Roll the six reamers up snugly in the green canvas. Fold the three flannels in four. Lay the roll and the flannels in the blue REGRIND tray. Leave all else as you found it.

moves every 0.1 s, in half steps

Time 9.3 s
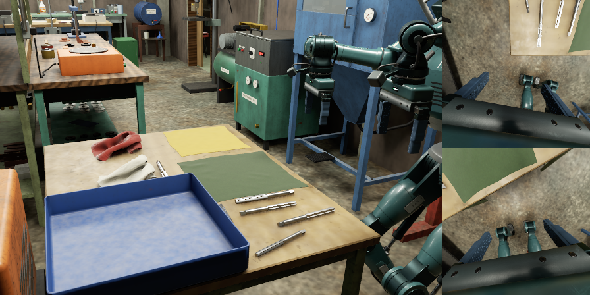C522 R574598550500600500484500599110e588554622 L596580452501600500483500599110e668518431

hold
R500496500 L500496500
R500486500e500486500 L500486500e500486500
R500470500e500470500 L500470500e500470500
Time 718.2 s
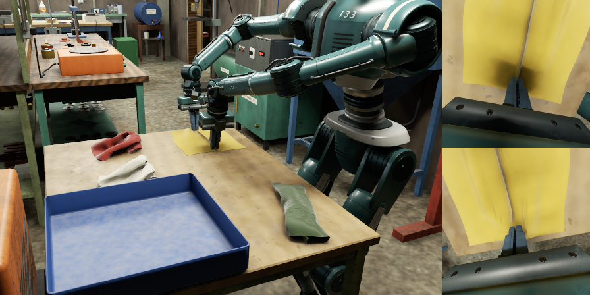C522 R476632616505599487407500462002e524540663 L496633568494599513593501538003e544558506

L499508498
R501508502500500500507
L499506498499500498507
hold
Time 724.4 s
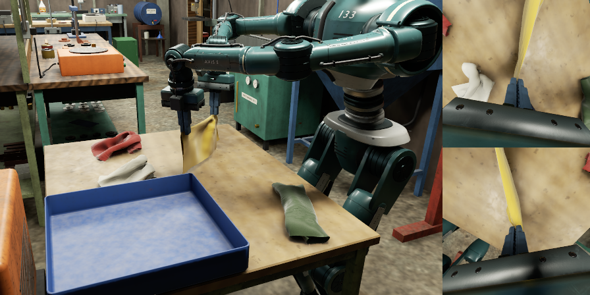C522 R495601567496599487407501537002e508539647 L476601519505599512593500463002e542542482

hold
hold
hold
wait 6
R503502501501500502500 L502502499501500502500
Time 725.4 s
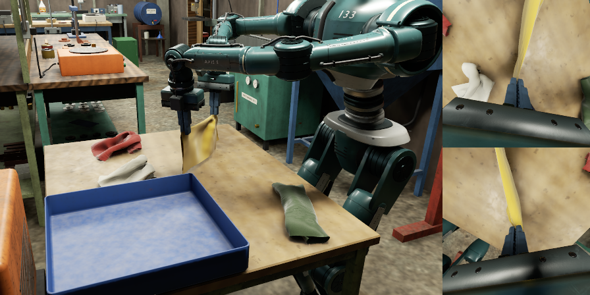C522 R495601567496599487407501537002e508539647 L476602519505599512593500463002e542542482

R508506498502500504500 L505506497
R519516493504500507500 L516516492503500505500
R529526487503500510500 L528528488505500511500e521514431
R536534487504500513500 L534534483507500514500
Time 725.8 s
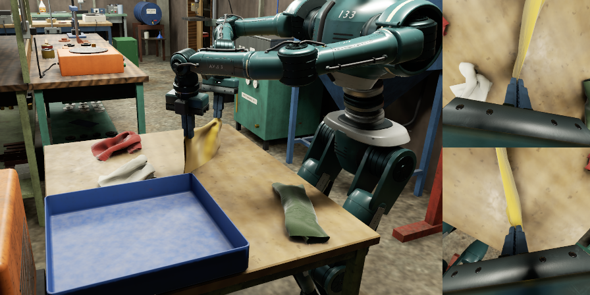C522 R499604565491599489407496537002e507540645 L479605517501599514593505463002e544544474

R538536486506500517500 L537536484507500514500
R539536485506500517500 L537538484508500516500
R539536485507500519500 L537538484509500518500
R539538485507500519500 L537536484509500518500
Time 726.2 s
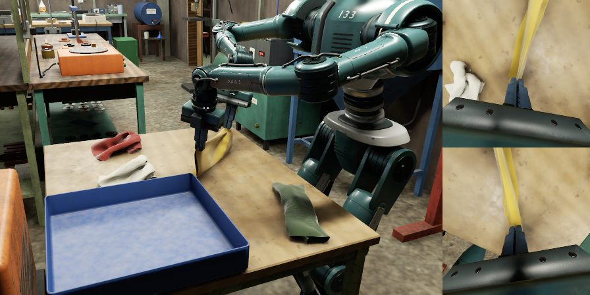C522 R507612562478597493409482537002e504546638 L488613514489597520591518464002e552549459

R538538486507500519500 L537536484506500517500
R538536486508500516500 L538538483506500517500
R539536485508500516500 L538538483509502518500
R539536485507500519500 L538536483509502518500
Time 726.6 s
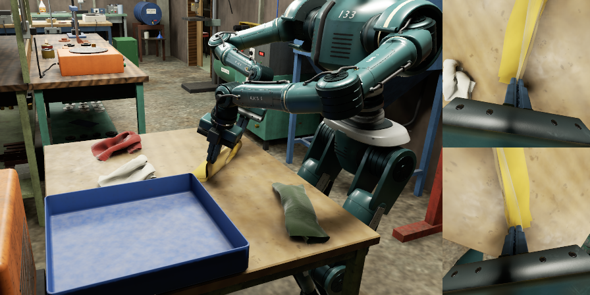C522 R514619559468595498411471535002e501555626 L495620511478595524589529465002e562555448

R539536485507500519500 L538536483506500517500
R541532484506500517500e503544429 L538534483506498517500
R543530483507500514500 L540530482506500517500
R543524483507500514500 L539524480505500515500
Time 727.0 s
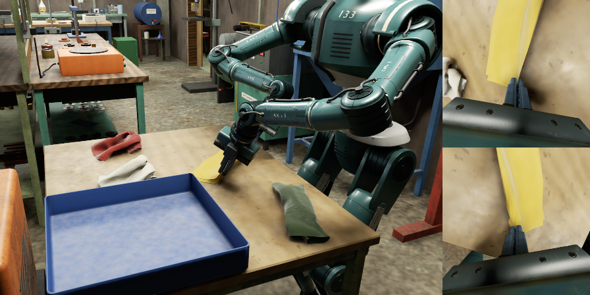C522 R523626556456590502416458534002e502565611 L503627508466590529584542467002e574560440

R539516485506500513500 L537518484506500513500
R527510491504500509500 L526512489504500507500
R515506495 L514506493502500504500
L504502496
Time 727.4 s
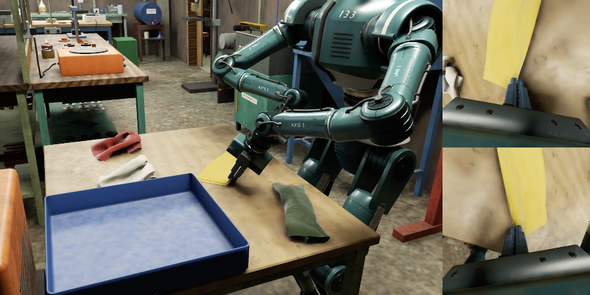C522 R530630553448586506420450532002e505572602 L511631505460586532581550468002e582562436

R503502501500500500500
hold
hold
hold
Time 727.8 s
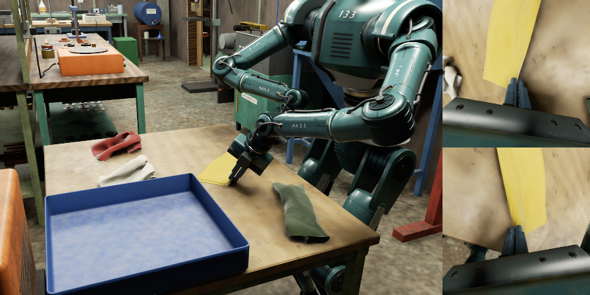C522 R530630553448585506420449532002e506572601 L511631505460586532581550468002e582562436

R500500500500500500518 L499498498498500501518
hold
R502498499499500498500 L501496497
L502496499
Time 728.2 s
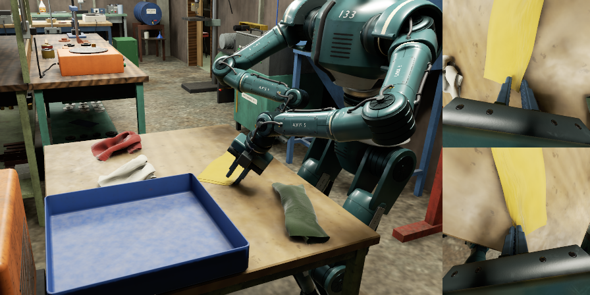C522 R531629553449586505419450532002e506572601 L511630504459586531580550468020e582562436

R501496497 L502496499498500501500
L503496501
hold
hold
hold
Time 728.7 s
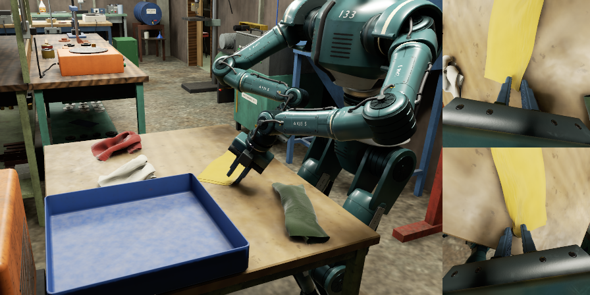C522 R531629553449586505419450532020e506572601 L511630504459586531580550467020e582562435

R502496499502500499514 L500498500500500500514
R504492498501500497500 L504494498499498498500
R507482496497500495500 L509482496499498494500
R509472496496498491500e484474499 L513472496497498490500
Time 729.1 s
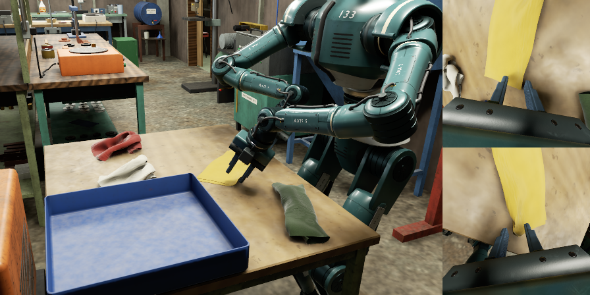C522 R531627552451587505418452532034e505572601 L512628504461587530582548468034e582561435

R506462495496492487500e473454500 L521462496496492487500
R499458494495486482500e474448515 L523460497496486484500
R487464496497480481500 L521464501498478483500
R473472496498474483500 L521470505497474481500e480482505
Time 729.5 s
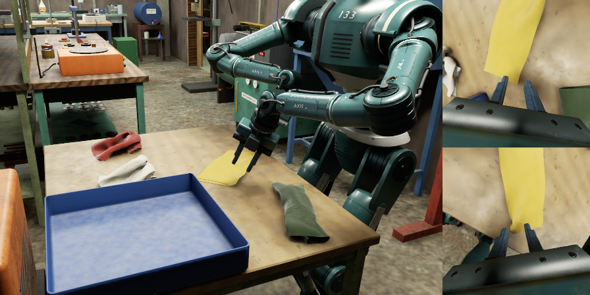C522 R530618551463593497410464523034e500562605 L517619504469592524590537478034e581557434

R465478497498470483500 L521474510498470483500e478486509
R463478498498468483500e495454570 L517476512498468483500
R462480496498466483500e501462569 L517476512499466485500
R462480496499466485500 L517478512499466485500
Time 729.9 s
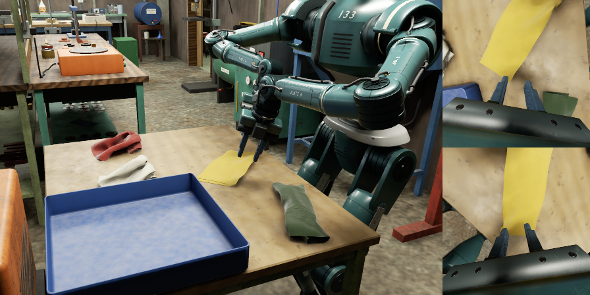C522 R523614550476596488403476500034e498552619 L521614506475596516597525500034e576554436

R464484496499466485500 L515482512499466485500
R465486493500466487500 L511484517500466487500
R469492491499466489500 L506490521502466490500
R470496490500464491500 L501496524504466494500
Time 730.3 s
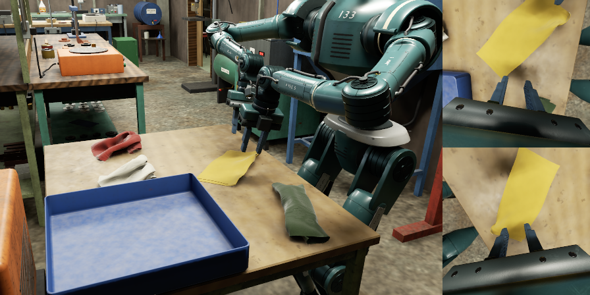C522 R516611549488598483404485476034e499545627 L523611510480597511595517525034e572555439

R474500488503464492500 L496500524506464495500
R475500486504464494500 L496500527506464495500
R476502488504464494500 L497502526504464496500
R476502488502462495500 L496502527504464496500
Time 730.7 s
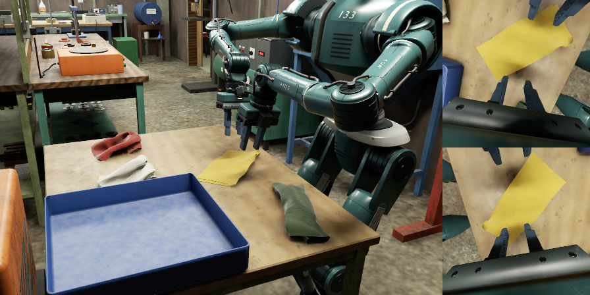C522 R510611546498599484414490451034e498542627 L522611516481598509586512550034e568558444

R476502488502462495500 L496502527507464496500
R475502486502464495500 L496502527507464496500
R475502486504464494500e493492481 L495502525504464496500
R475500486504464494500e492490475 L496500527504464496500
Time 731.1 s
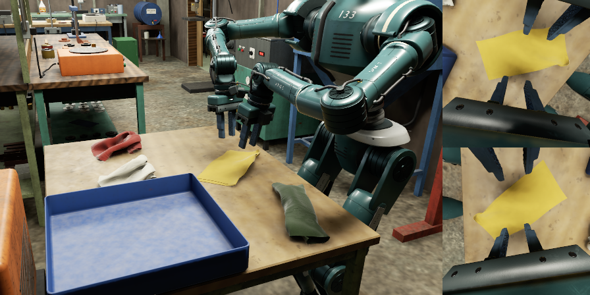C522 R506611543505599486427494432034e497541624 L521612520482598508572508569034e564562450

R476502488502464495500e494494479 L496500527504464496500
R478502487502464495500 L496502527506464495500
R478502487502464495500 L496502524507466496500
R478500487502466495500 L496502524505468497500
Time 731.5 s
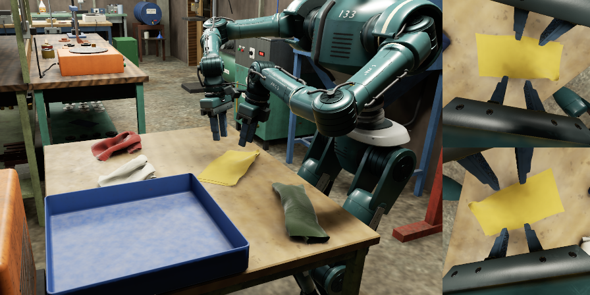C522 R500612540513599491451498413034e496541618 L520612527483598508549502587034e562565455

R482500491503472496500 L496500520503474496500
R486500494503480496500 L498500514503480496500e489500514
R491502496502488499500 L500500509502488499500
hold
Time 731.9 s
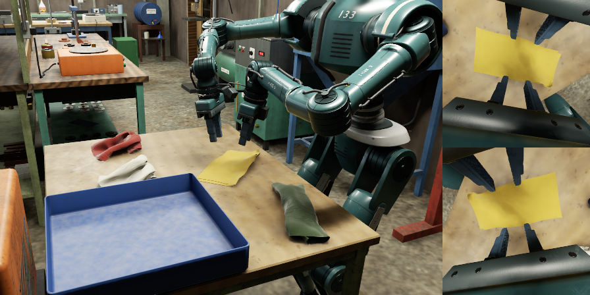C522 R497612538516598494463500407034e495541614 L519612529483598507537500593034e560566459

R500500500500498500500 L498500501500498500500
L500500500
hold
hold
R500502500 L500502500
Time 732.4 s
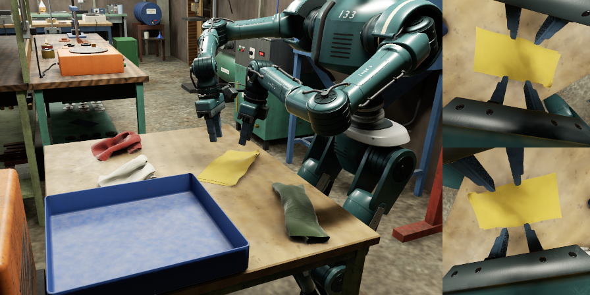C522 R497612538516598494463500407034e495541614 L519612530483598507537500593034e559566459

R500506500 L500506500
R500514500 L498514501
R500522500501500502500 L498524501
R502532499 L498532501499502498500
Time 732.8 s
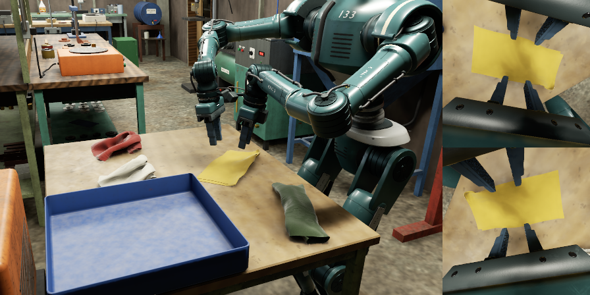C522 R497615538516599494463501407034e495543614 L519616530484598507537500593034e560567459

R504538498499500503500 L498538501
R504540498 L498540501499500498500
R502540499501500502500e501512488 L498542501499500498500
R502540499 L498542501499500498500
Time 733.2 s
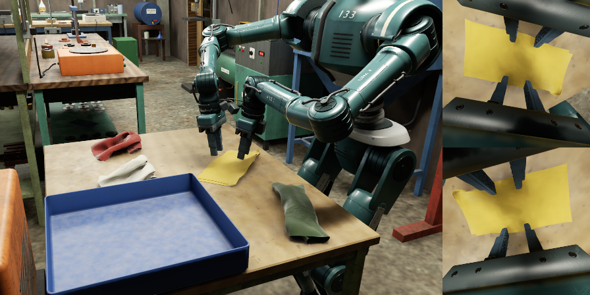C522 R498624538515599495463500407034e496546612 L519625530485599506537500593034e561571461

R501536497499502503500 L498540501499502498500
R504534498 L498534501
R502528499501500502500 L498526501499500498500
R500518500 L498518501
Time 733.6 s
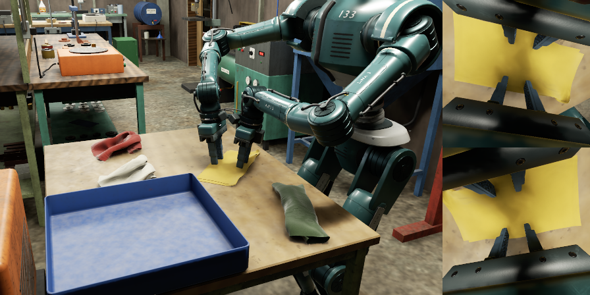C522 R498631538514599495463500407034e496550610 L518631530487599505538500593034e562573462

R500508500501500502500
L500502500
hold
hold
R500502500 L500502500
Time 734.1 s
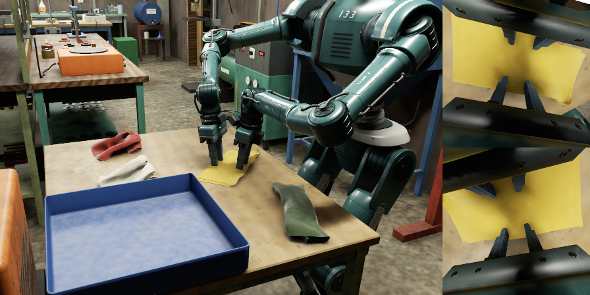C522 R498631538513599495462500407034e497550610 L518632530487599505538500593034e562574463

R500504500 L500504500
R502506499 L500506500
R502508499 L498506501
R502508499 L498506501
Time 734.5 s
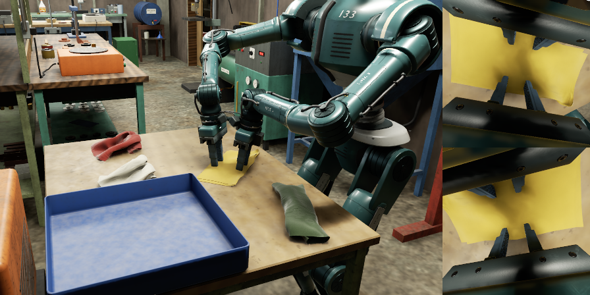C522 R498632538512599495462500407033e497550610 L518633530487599505538500593034e562574463

L498506501
L500508500
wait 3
R501508502499500498497 L499508498500500500497
L499506498
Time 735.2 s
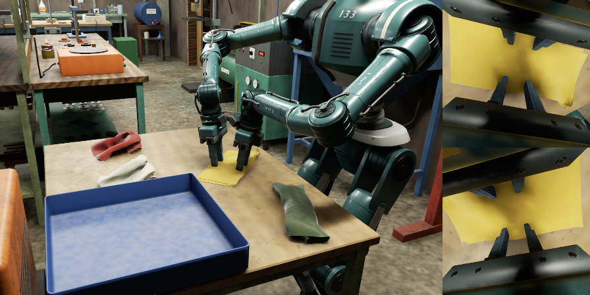C522 R498632538512599494462499407034e497550610 L518633530487599506538500593032e563574463

R500506500 L499506498500500500497
R501506502502500499497
L499506498499500498497
R503508501502500499497
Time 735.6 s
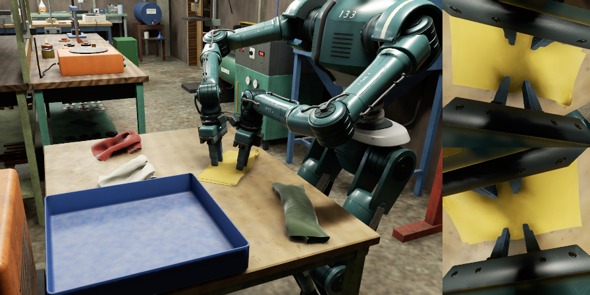C522 R498632538512599495462500407028e497550610 L518633530487599506538500593027e562574463

L499506498500498500497
R501508502499500498497
L500506500500500500497
R501506502502500499497
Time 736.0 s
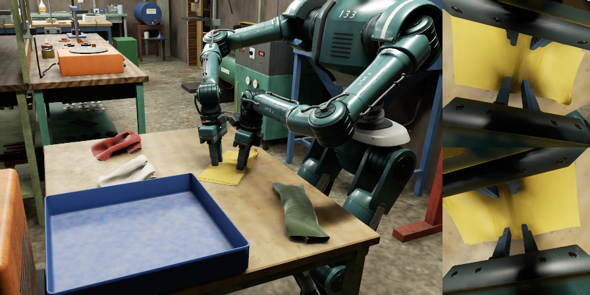C522 R498632537512599494462499407023e497551610 L518633530487599506538500593022e563574463

L501506497500500500497
R501508502502500499497
L499506498499500498497
R501508502499500498497
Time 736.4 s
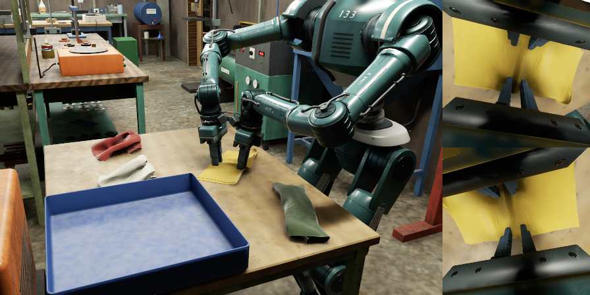C522 R498632537512599495462500407019e497550610 L518633530487599506538499593018e563574463

L499506498498500501497
R502508504502500499497
L501506497500500500497
R501508502502500499497
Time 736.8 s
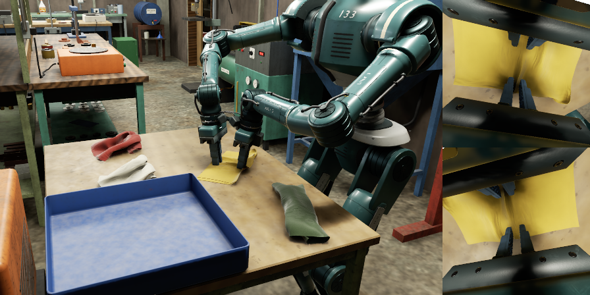C522 R498632537512599495462500407015e497551610 L518633530487599506538500592013e563574463

L501508497499498498497
R502506504500500500497
R502508504 L498506496498500501497
hold
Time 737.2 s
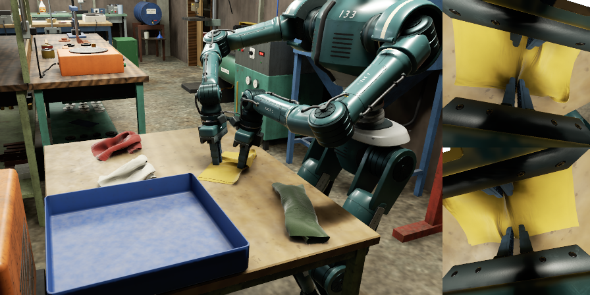C522 R498632537512599494462499407013e497551610 L518633530487599506538500593006e563574463

L501506497500500500497
R501508502
L499508498
hold
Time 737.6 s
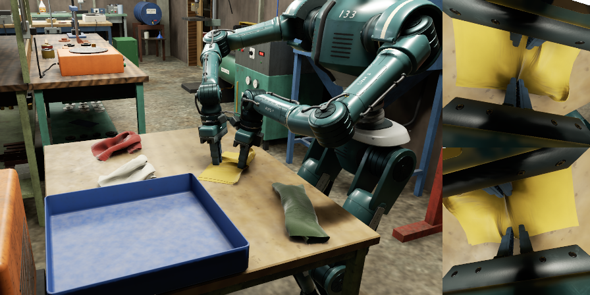C522 R498632537512599494462499407013e497551610 L518633530486599506538499593004e563574463

L501506497
R501508502501500497500 L501506497499500498507
hold
L499506498497500499507
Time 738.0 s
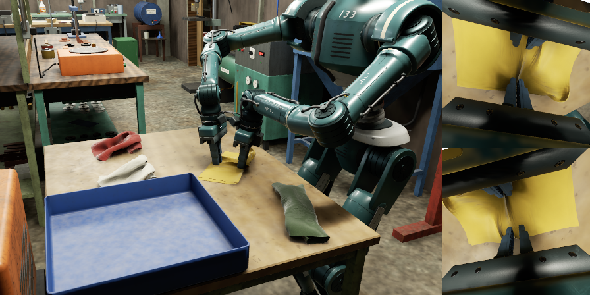C522 R498632537513599494462499407013e497551610 L518633530487599506538499593004e563574463

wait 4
R501506502 L501508497
hold
R501508502 L501506497
hold
hold
hold
L499508498
hold
hold
L501506497
hold
hold
R501508502502500499497
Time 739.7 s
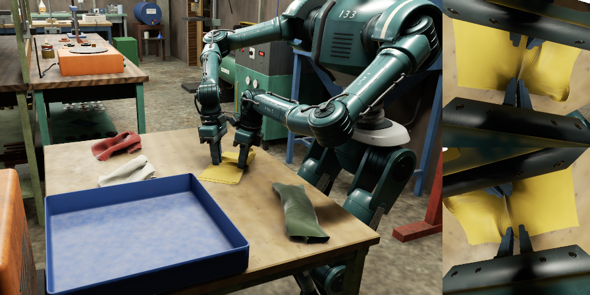C522 R498632537513599494462499407013e497551610 L518633530487599505538500592004e562574463

R501508502502500499505
hold
R502508504500500500505
hold
